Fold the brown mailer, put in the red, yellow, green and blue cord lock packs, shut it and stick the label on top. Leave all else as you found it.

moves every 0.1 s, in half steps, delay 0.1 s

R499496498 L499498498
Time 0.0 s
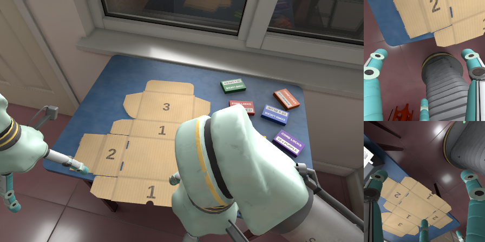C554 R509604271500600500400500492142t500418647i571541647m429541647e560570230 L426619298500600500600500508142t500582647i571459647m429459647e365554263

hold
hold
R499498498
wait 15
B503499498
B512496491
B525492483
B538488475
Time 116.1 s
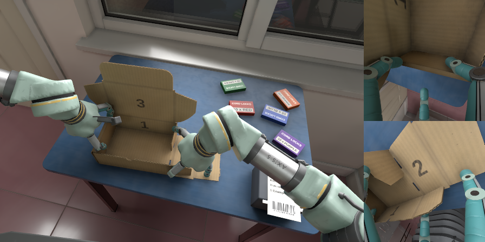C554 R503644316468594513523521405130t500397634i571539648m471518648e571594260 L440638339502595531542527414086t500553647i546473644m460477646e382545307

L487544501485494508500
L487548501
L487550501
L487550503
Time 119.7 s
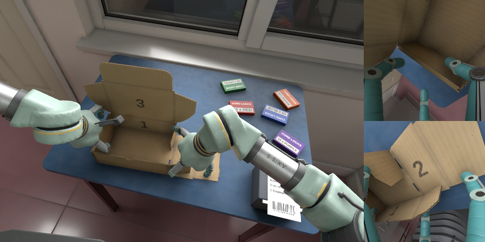C554 R503644316468594513524522405127t500397635i569543647m474518646e572594260 L439637336491588546570538439086t500552647i544474646m456475647e387544307

L500500500
R500498500500500500500
hold
Ri504498500
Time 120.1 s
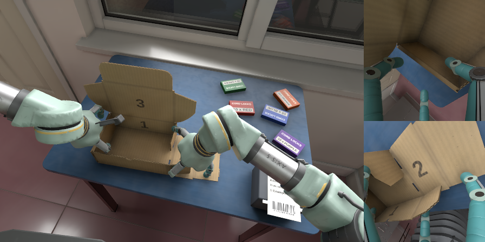C554 R503644316469594514525522406125t500397634i564545648m474517646e572594260 L439637336491589546570538440088t500552647i545474646m455474646e387544307

L499496498
hold
Rt500504502i504498498m502497499
Ri502500499m501497499
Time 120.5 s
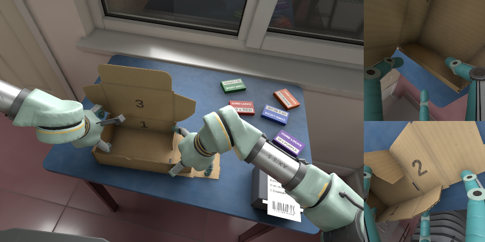C554 R503644316468594514524523406125t500399636i571541647m476517646e572594259 L440637336491589546570538440088t500552647i545474646m455474646e387544307

R499502498i500500499
R498514493494502507500m500497500 L497498497
R495528486491504512500 L497496495
R495530486491506512500i499501501 L498496493
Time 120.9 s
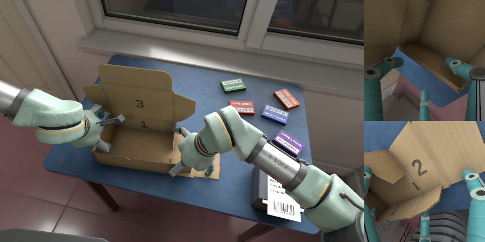C554 R503644316467593514523522405126t500399635i572540646m476517646e572594259 L439637336491589546570538440088t500552647i545474646m455474646e387544307

R495532486491504510500i497503502
Ri491507504
Ri488512503
R496532491
